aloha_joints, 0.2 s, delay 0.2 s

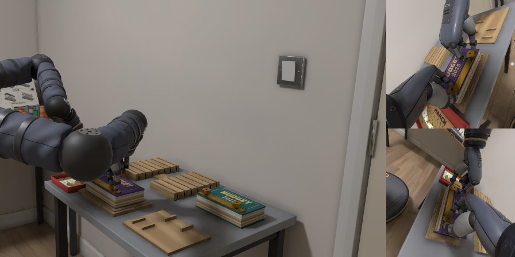R joints 77 49 -83 105 104 -60 -40, 472 -111 76, 0 -1 -100, 0 100 -1, 11, tips 15 28 124, 15 64 125, 6 44 65, -10 42 58, -22 41 53. L joints 100 27 -111 124 49 -65 87, 450 8 77, 0 1 -100, -91 40 0, 8, tips 16 -31 124, 16 -64 125, 7 -44 64, -10 -41 57, -21 -40 52. Torso joints 605. Base. Camera 103 -1150 482, 50 84 -21, 86 -51 4
[1.743, 0.469, -1.932, 2.158, 0.863, -1.128, 1.511, 0.08, 0.016, -0.031, 0.124, 0.016, -0.064, 0.125, 0.007, -0.044, 0.064, -0.010, -0.041, 0.057, -0.021, -0.040, 0.052, 1.344, 0.848, -1.440, 1.835, 1.811, -1.055, -0.702, 0.11, 0.015, 0.028, 0.124, 0.015, 0.064, 0.125, 0.006, 0.044, 0.065, -0.010, 0.042, 0.058, -0.022, 0.041, 0.053, 0.605, 0.000, 0.000, 0.000]

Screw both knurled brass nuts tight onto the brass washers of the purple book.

[1.873, 0.541, -2.091, 2.063, 1.188, -0.586, 0.729, 0.00, 0.016, -0.045, 0.119, 0.017, -0.050, 0.120, 0.007, -0.044, 0.063, -0.010, -0.043, 0.056, -0.021, -0.041, 0.051, 1.361, 0.933, -1.494, 2.078, 1.286, -0.921, 0.220, 0.00, 0.017, 0.042, 0.120, 0.018, 0.050, 0.121, 0.006, 0.045, 0.064, -0.010, 0.043, 0.056, -0.022, 0.042, 0.052, 0.604, 0.000, 0.000, 0.000]
